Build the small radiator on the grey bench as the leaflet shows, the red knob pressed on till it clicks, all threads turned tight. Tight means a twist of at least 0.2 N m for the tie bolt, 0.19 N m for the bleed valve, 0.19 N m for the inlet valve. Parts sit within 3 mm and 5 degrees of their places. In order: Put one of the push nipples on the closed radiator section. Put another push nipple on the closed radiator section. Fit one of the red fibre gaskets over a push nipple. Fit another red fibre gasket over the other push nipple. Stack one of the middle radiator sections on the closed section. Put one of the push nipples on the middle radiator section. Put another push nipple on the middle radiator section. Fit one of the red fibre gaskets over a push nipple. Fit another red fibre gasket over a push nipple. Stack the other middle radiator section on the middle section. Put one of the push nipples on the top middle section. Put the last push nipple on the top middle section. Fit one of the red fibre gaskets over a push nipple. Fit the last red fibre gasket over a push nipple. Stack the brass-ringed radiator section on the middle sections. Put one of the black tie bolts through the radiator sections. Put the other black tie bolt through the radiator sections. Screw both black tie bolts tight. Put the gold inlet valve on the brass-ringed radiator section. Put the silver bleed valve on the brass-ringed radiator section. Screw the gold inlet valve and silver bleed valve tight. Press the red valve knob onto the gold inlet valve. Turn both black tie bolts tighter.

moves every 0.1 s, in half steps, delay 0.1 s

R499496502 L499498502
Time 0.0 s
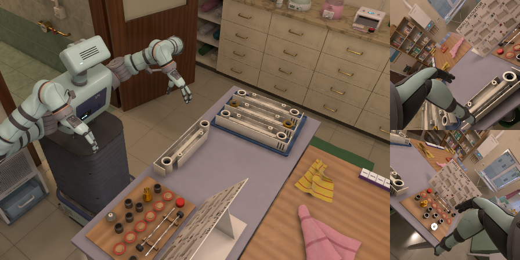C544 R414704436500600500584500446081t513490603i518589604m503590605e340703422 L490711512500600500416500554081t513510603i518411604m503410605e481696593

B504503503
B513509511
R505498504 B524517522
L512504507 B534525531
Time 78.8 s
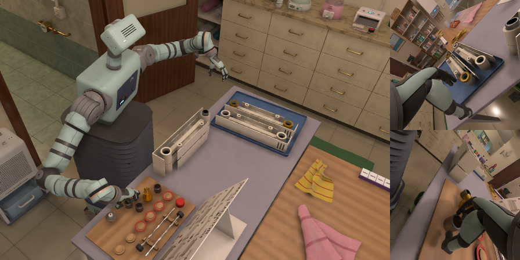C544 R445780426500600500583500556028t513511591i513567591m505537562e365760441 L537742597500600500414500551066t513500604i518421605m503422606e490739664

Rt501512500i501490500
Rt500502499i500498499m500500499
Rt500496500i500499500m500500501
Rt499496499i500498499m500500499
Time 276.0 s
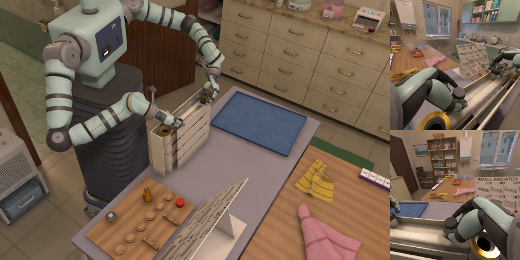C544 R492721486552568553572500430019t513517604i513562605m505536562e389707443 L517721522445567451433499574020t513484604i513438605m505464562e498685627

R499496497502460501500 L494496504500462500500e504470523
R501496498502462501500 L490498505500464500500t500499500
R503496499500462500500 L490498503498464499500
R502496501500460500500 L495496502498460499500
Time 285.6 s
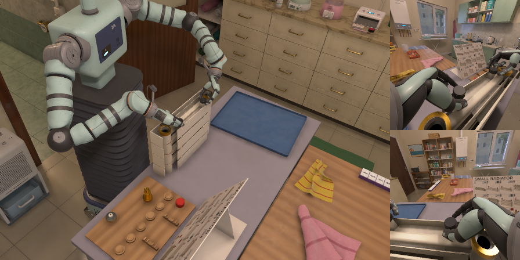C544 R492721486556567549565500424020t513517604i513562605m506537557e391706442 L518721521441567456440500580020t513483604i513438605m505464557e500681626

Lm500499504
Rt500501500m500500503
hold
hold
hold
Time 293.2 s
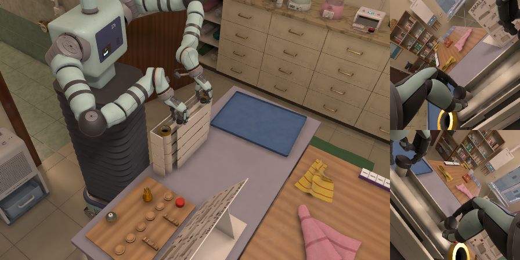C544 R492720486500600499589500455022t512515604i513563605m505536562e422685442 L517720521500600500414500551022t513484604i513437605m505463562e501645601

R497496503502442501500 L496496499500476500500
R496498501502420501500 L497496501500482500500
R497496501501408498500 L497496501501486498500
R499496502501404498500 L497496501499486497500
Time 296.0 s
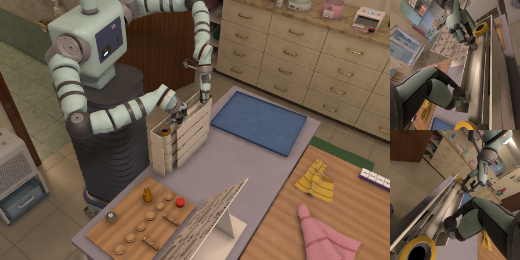C544 R492720487499600499571501570012t513521604i513556605m505536557e413682436 L517720520500600502486499599013t514478605i513444605m506463557e503653612

R497502503500600500500 L499500504500602500500t499489497i502511497m500500498
R499496502500606500500 L499498502500608500500
R501496503500608500500e548512526 L499496502499608502500
R501496504498604499500t503511497m500501499 L499496502500604500500t498490497i502512497m500499498e467528380
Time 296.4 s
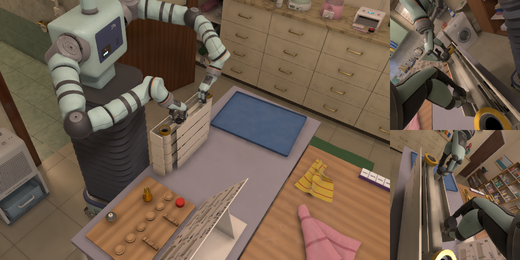C544 R492720487499600500600501504012t512522604i513556605m505536554e414682436 L517720521501600500557499582012t514478605i513444605m506463554e502668604

R499496504498596499500 L499496502501596498500e452520368
R499496504498578499500t502507499i501494499 L497498503501578498500t499494498i501507498m500500499
R499496504496544499500t500501500i500499500m500499500 L497498503503546499500t500499500i500502500m500501501
R499496504497516501500t500499500i500501500m500499501 L497498503503518497500t500501500i500499500
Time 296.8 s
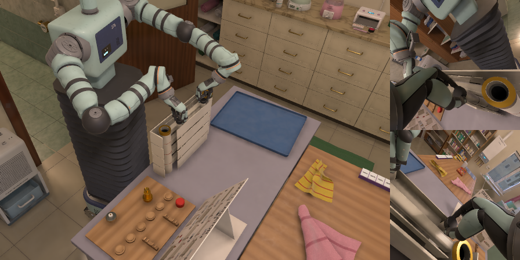C544 R492720487500600501578500437012t512522604i513556605m505537553e426682443 L517720521499600499597501525013t514478604i513443606m506462553e494671579

R499496504499500502500t500498500i500501500 L497498503503500497500t500502500i500499500
R499496504499478502500t500498500i500502500 L499496504501478496500t499502500i500498500e517518534
R499498502499440502500t500497500i500502500 L498496506501440498500t500502500i500497500
R499498504499408502500t500496500i500505500m500500502 L498496506500408500500t499505500i500495500m500500503
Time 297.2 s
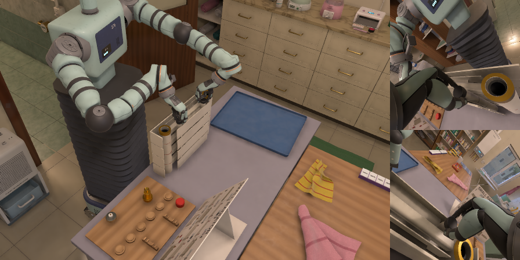C544 R492720487500600500578500438015t512519605i513558605m505536554e427682443 L517720520500600500597500525016t515480605i513442606m506463554e493672578

R497496503500396500500i500504500m500500505 L496496505500396500500m500500505
R497496501501392498500t501498500m500500505 L496496505498392499500t499503500m500501506
R498496499501390498500t501499500m500500505 L497498503498390499500t499501500m500500505
R498496499503390499500m500500504 L499498502497390501500m500500504
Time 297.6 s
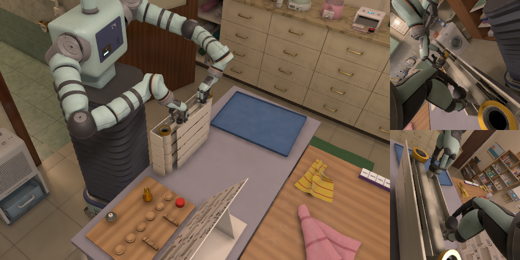C544 R492720487499600499600501508021t512516605i513562605m505536558e413683436 L517720521501600501553499585022t514484605i513437606m506463558e500680604

R500496500502392501500e509502503 L500498500497392501500t499500500
R502496501502392501500 L497498501497394501500
R502496501502392501500 L497498501498392499500
R499496502502392501500 L499496502498392499500
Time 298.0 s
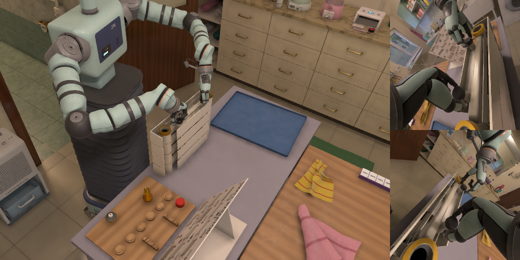C544 R492720487499600499561501579021t513516605i513563605m505536562e415682437 L517720521500600501473499596022t513485605i513437606m506464562e502677616

R497496503500392500500 L499496502498392499500
R497496503500392500500 L497496501500390500500
R497496501500392500500 L500496500500390500500
R499496502500404500500t500504500i500496500 L499496502501404498500t500496500i500505500e491476418
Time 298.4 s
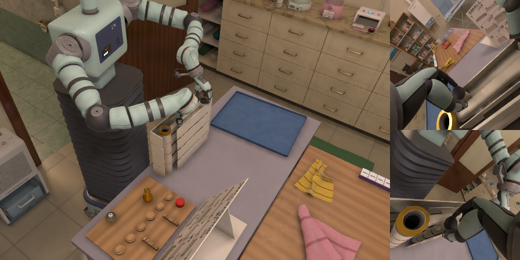C544 R492720487500600500482500598021t513516605i513563605m505536562e430681445 L517720521499600500411500545022t513485605i513437606m506463562e502674607

R499496502498442499500t500505500i500495500 L497496501503442499500t500495500i500506500
R497498503498478499500t500505500 L497496501503478499500t500495500
R495498502497498501500t500505500i500495500 L497496503503498499500t500495500i500506500
R497496503497520501500t500504500i500495500 L497494503500518500500t500496500i500505500
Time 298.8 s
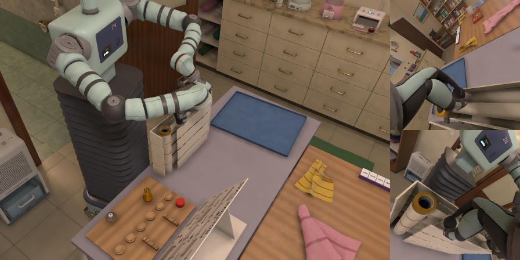C544 R493720487500600501439499579015t513520605i513559605m505536562e439677452 L517720520500600500400500499016t513481605i513442606m506463562e500670595

R497496503498560499500t500500499i500499500 L497496503500560500500t500499500i500502500
R497498503498594499500t500504499i500496499 L499498504500594500500t500496499i501506498
R497498501500608500500t501508498i501492498m500500498 L499498504500606500500t500492498i501510497m500500498
R498496499501610498500t501511498i501490497m500500497 L497496503500610500500t500489497i501512496m500500497
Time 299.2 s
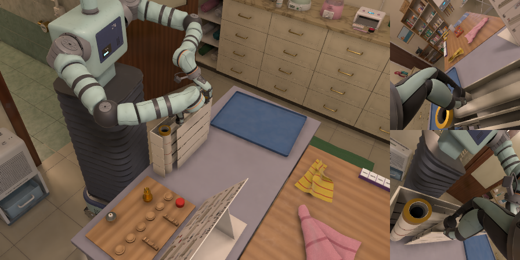C544 R492720487499600499476501597014t513521604i513557606m505536562e431680446 L517720521500600500408500539014t513479605i513443606m506463562e502674605

R497496501501608498500i501490497 L497496503500610500500
R497496501501608498500t501511497i501489497m500500497 L499496502499608502500t500490497i502513496m500500497
R497496501501610498500m500500497e451494476 L499496502497608501500i502513497m500500497
R497496503501610498500 L499496502497608501500
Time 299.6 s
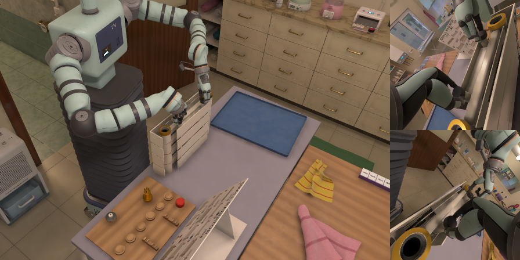C544 R492720487499600499556501583012t513522604i513556605m505536559e416681437 L517720521500600502467498594012t514478604i512444605m506463559e502675616

R499496504501608498500m500500497 L499496502499608502500t499490498m500500497
R499498504501608498500 L499496502499610502500
R499498504499608497500 L499496502498610499500
R501496504499606497500m500500498 L499496502498606499500t499489497m500500498
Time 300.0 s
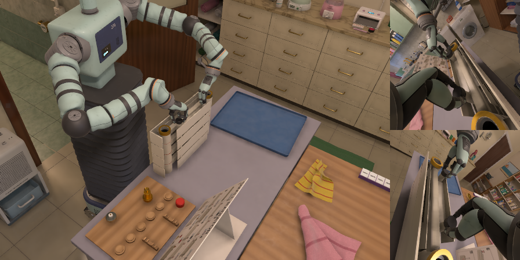C544 R492720487499600500599501514012t513522604i512556605m505536556e413680435 L517720521500600501548499588012t514478604i512444606m506463556e501678606

R501496504498600499500 L499496502500598500500
R501496504498592499500 L499496502501590498500
R501494504499560497500 L499496502501560498500t498490497m500499499
R501494504498522499500m500501499 L497496503
